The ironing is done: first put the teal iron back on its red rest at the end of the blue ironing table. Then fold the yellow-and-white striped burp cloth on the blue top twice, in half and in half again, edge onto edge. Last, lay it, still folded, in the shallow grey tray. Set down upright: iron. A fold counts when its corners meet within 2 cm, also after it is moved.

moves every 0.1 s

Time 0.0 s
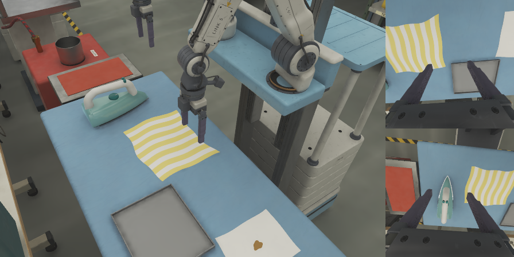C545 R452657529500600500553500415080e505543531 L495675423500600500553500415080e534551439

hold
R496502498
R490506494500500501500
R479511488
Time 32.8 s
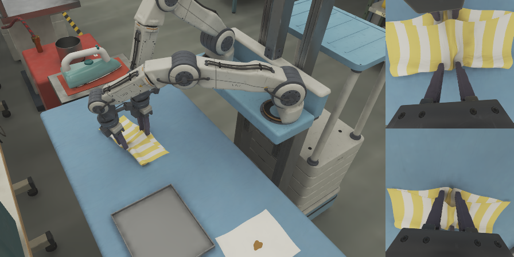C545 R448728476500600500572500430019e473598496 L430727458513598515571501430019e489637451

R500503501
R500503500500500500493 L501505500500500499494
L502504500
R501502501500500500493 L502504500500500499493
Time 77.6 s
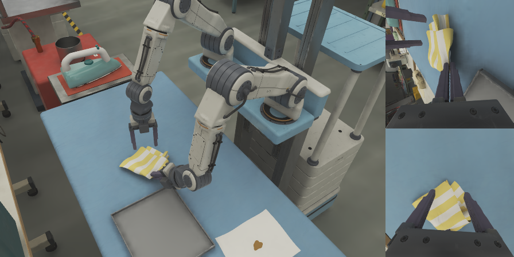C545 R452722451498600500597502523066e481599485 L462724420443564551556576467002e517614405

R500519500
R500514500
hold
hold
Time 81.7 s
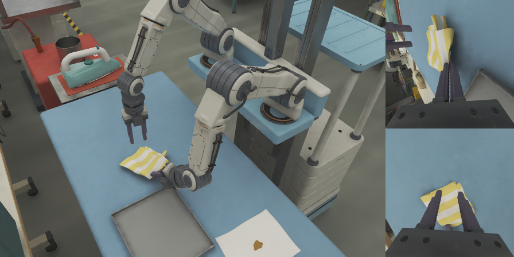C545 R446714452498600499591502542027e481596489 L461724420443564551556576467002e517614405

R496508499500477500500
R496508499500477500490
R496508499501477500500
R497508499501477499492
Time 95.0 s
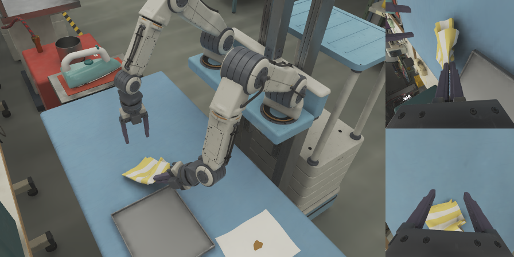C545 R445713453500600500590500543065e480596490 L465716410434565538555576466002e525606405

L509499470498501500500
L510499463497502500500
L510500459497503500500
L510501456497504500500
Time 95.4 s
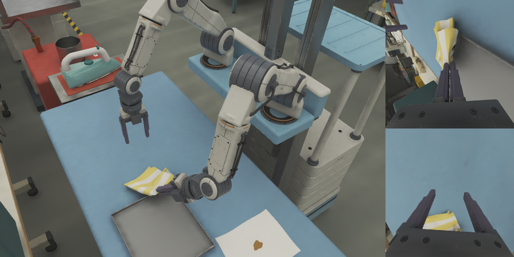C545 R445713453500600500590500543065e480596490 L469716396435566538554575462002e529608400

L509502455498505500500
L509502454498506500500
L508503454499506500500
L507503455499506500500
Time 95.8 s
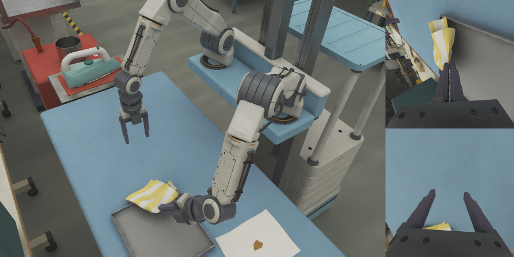C545 R445713453500600500590500543065e480596490 L472717380438567541551574457002e533614393

L505504456499505500500
L504504457499505500500
L503505459499505499500
L502506460500505499500
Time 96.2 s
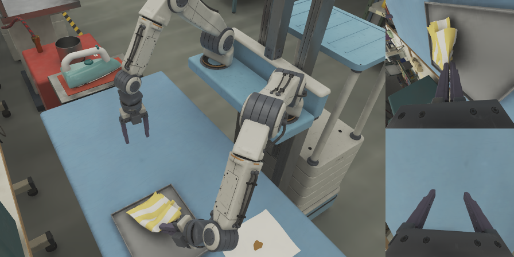C545 R445713453500600500590500543065e480596490 L473718366441567545548574453002e534624386

L501508465500505499500
L501509469501504499500
L502510475501504498500
L502509479
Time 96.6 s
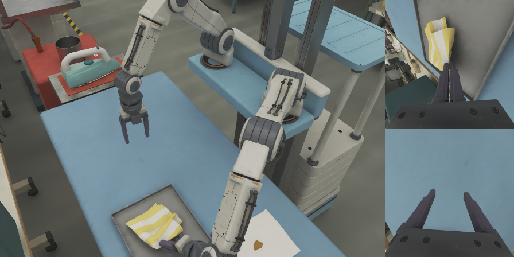C545 R445713453500600500590500543065e480596490 L473721355445568549547573451002e535638381

L501507487500502499500
hold
hold
hold
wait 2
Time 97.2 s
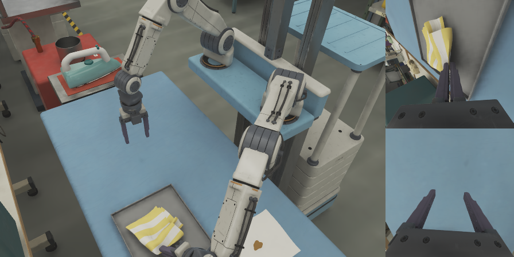C545 R445713453500600500590500543065e480596490 L474723353446568550547573451002e535644380

L499499500500500500514
hold
L500500500
hold
L501499499
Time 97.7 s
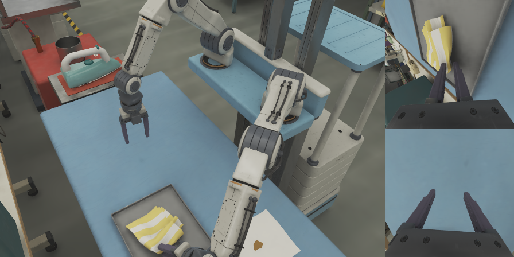C545 R445713453500600500590500543065e480596490 L473723353446568550547573451016e535644380

L505493496
L509486492500500500506
L514478488500500499500
L514475487500498498507
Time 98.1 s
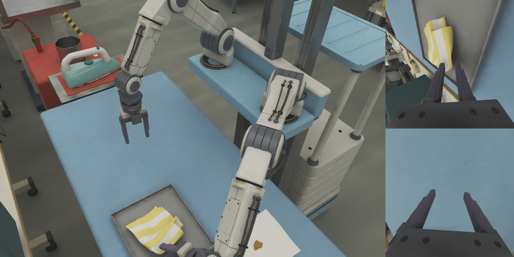C545 R445713453500600500590500543065e480596490 L476719351446568549547573451022e536642379

L510474492499494494500
L503475499498489491505
L497476506497485487500
L494479510497483486505
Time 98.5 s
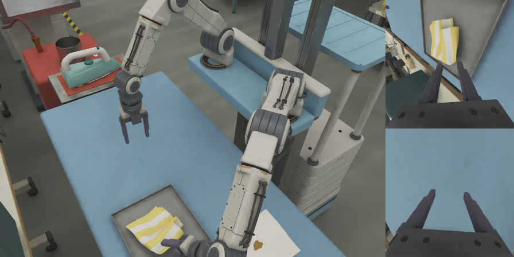C545 R445713453500600500590500543065e480596490 L478710349448574542559567455033e538630382

L492482513497482485500
L492485515497482485505
L491489518497482485500
L490493521497482485504
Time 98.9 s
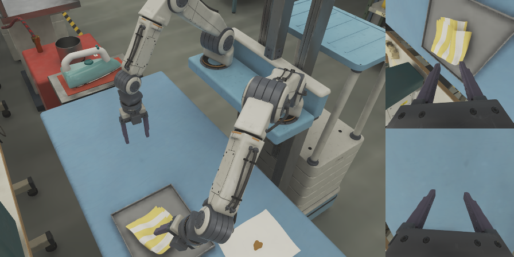C545 R445713453500600500590500543065e480596490 L475704354454584529578553468043e535614391

L489499524497482485500
L489503527497482485504
L489507529497482485500
L489508531497482485504
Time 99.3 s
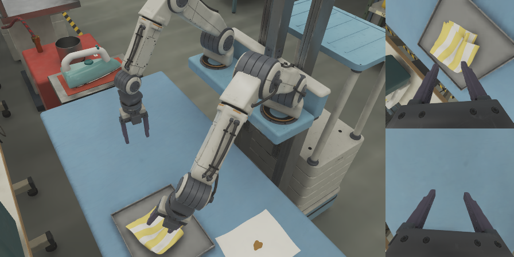C545 R445713453500600500590500543065e480596490 L471705363465592516592537485051e530605401

L488509532497482485500
L489509532497482485505
L489509532497482485500
L489509532497482485503
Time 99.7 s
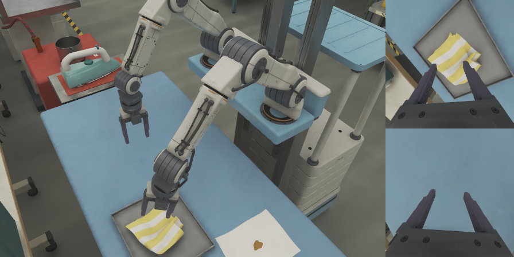C545 R445713453500600500590500543065e480596490 L468708374480598507598520504060e523602410

L489509532497482485500
L490508530497483486500
L492507525498486488500
L494505518498489492500
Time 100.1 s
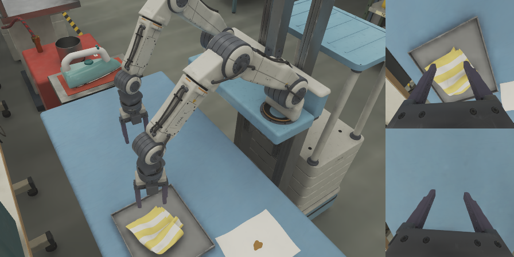C545 R445713453500600500590500543065e480596490 L464711384496600501597504523063e516604417

L497502510499493495500
L499501505500497498503
hold
hold
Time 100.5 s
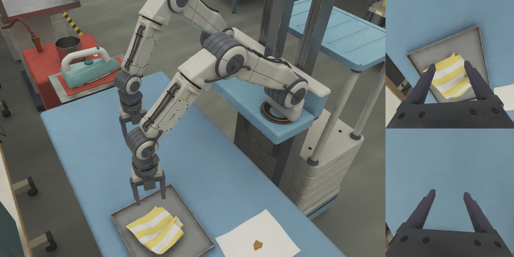C545 R445713453500600500590500543065e480596490 L463712387500600500596500528066e514605419

hold
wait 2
R502500493499499500496 L501500498500503501495
R505500485496497501488 L502500496500507502487
R510501473493495502500 L504500493501513504500
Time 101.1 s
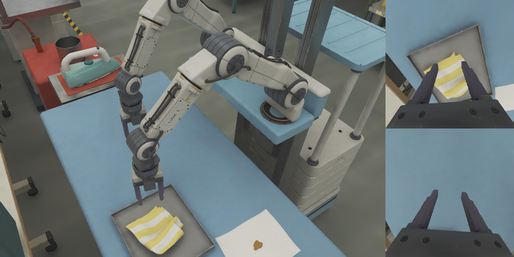C545 R445713452500600499590500544053e480597490 L463712387500600500596500527053e514605419

R513501465491494503491 L506499491501517505491
R516501458490493504500 L507499489501520506500
R516501455489492504491 L508499489501521506491
R517501454488492504500 L508500489501522506500
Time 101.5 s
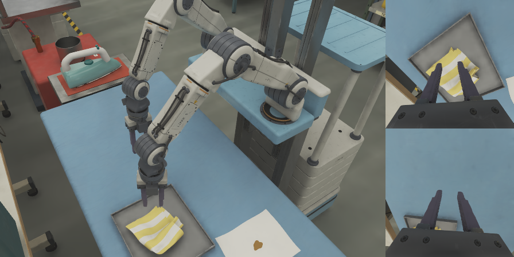C545 R450714438496599487586510551035e484597486 L466712383493600502600507504035e517603416

R517501454487492503491 L508500489501522506492
R517500454487492503500 L507500488501522507500
R517500454488492503492 L507499489501522507491
R517500454488492504500 L508499489501522506500
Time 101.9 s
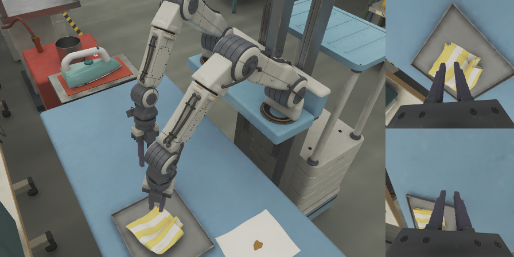C545 R456714422494596472580521556018e487599481 L468712379486599506596515478018e521603412

R517501454488493504491 L508499489501522506491
R517500454488493504500 L508500489502522506500
R517500454488492503492 L507500489502522507492
R517501454489492503500 L507502490501521506500
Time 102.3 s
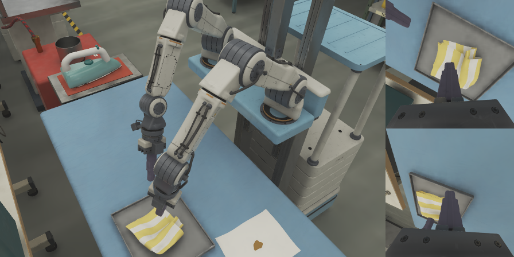C545 R462714406493591459573533560000e490602476 L471712375481597513586522454000e523604408

R516503455489493503500 L506504492501519506500
R515508459492495502500 L503511496501514504500
R512513465495497501500 L499518500501509502500
R509514471 L496521502
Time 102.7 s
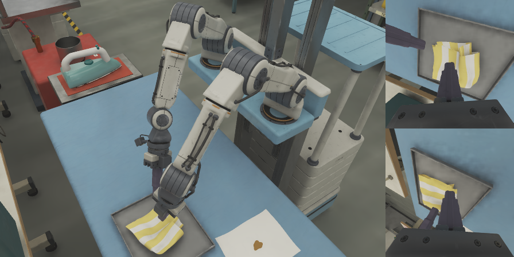C545 R467717392494586450568541561000e492609470 L472715373479596518575528439000e524607404

R507513477 L496520503
R505508486 L497513502
R502504493
hold
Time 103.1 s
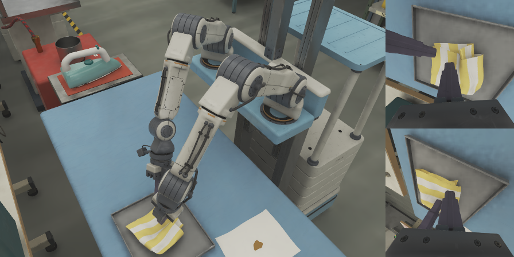C545 R469720386494586449568541561000e493614466 L471720374479596518574527438000e522610403

hold
hold
R501504501500500501500
R501509501
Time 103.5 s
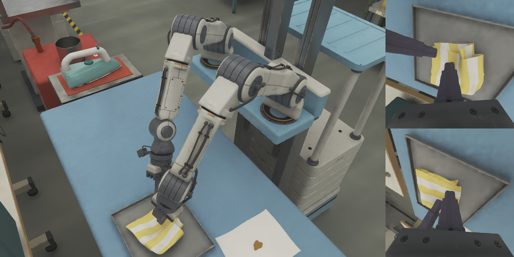C545 R469721386493586449568541561000e493614466 L471720374479596518574527438000e522610403

R502513501499500501500
R501512500
R501509501
hold
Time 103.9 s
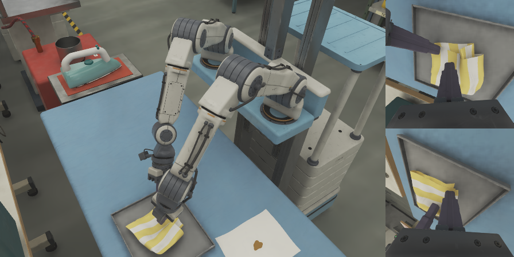C545 R469725386493585448568542560000e493616465 L471720374479596518574527438000e522610403

R500501500
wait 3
R500501500
R500502500
hold
hold
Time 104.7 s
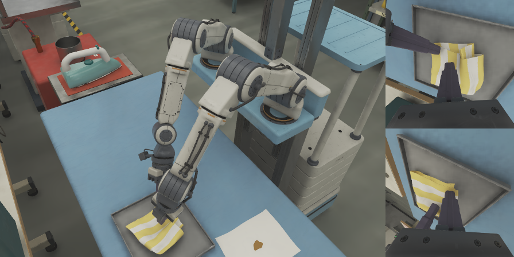C545 R469725386493585448568542560000e492616465 L471720374479596518574527438000e522610403

hold
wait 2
L502506499
L504511497
L508513494
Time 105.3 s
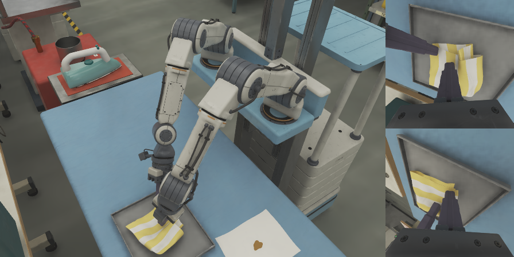C545 R469725386493585448568543560000e492616465 L472722374479596518574527438000e522611403

L511510491
L514505489499500501500
R500503500 L515502489
L515501489
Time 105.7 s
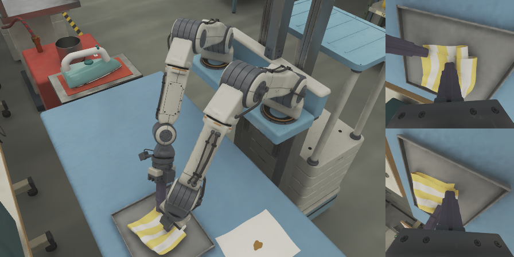C545 R469725386493585448568543560000e492616465 L476724370478596517574528438000e524612400

R500502500 L515501488
L515501488
L515501488
L515500488
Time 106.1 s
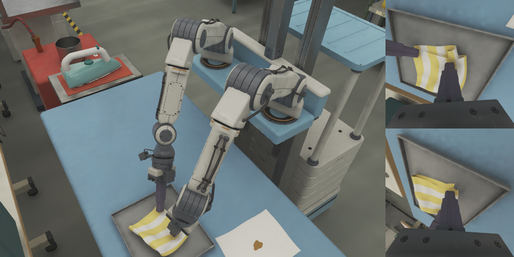C545 R469725386493585448568543560000e492616465 L481724366478596517574528438000e527612398

L515501488
L515500488
L514501490
L509500493
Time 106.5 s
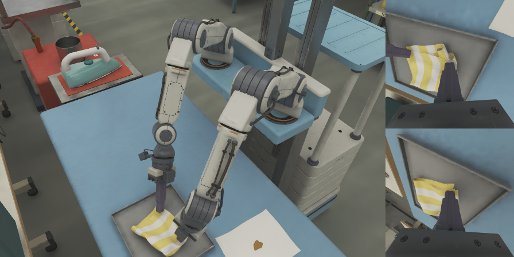C545 R469725385493585448568543560000e493617465 L486725362478596517574528438000e529612395

R500503501
L501500499
R500502501
hold
L500499500
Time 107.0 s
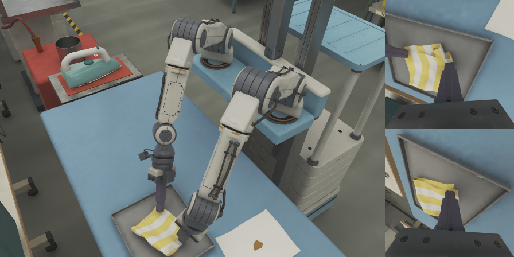C545 R469725386493585448568543560000e492616465 L487725361478596517574528438000e530613395

L501494499
L503487498501500499500
L505478496
L506473494
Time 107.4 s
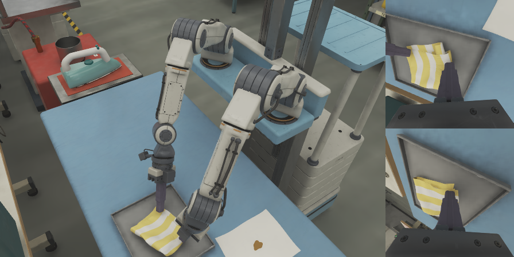C545 R469725386493585448568543560000e492616465 L488721361479596518574528438000e531611395

L508469493
L509468492
L509472493
L507478495
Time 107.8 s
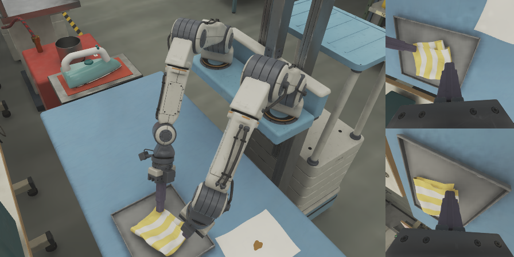C545 R469725386493585448568543560000e492616465 L491710358479596518574528438000e535606397

R500503500 L504487497
hold
hold
hold
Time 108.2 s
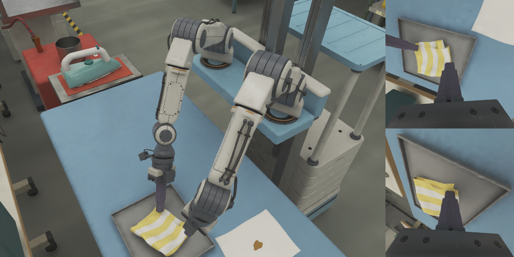C545 R469725386493585448568543560000e492617465 L492707358479596518574528439000e536604398

R500496501
R500489501
R500483501
R500481501
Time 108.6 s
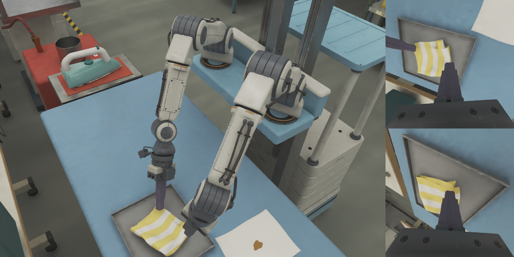C545 R469721386493585448568542560000e493615466 L492707358479596518574528439000e536604398

R500487501
hold
hold
hold
R495496505500500500510
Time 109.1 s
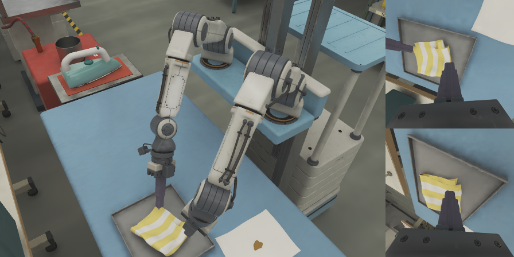C545 R469719386493585448568542560000e493612467 L492707358479596518574528439000e536604398

R488492510500500499517
R478487517
R472485521501500497511 L499500501500499500510
R466487522503498495500 L496501506499497498506
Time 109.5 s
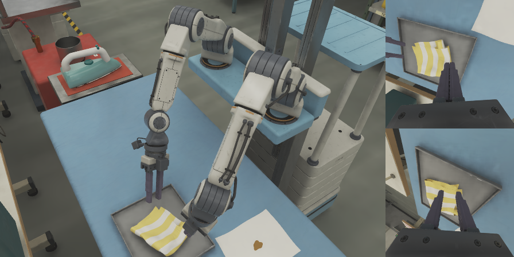C545 R463715391494585448568541560028e490609471 L492707358479596518574528439010e536604398

R463490521505496491510 L492503512498494497500
R460496520506495487500 L485505522497489494500
R458499519507494484510 L480507529496485492513
R457500518507493483500 L476508535496482491500
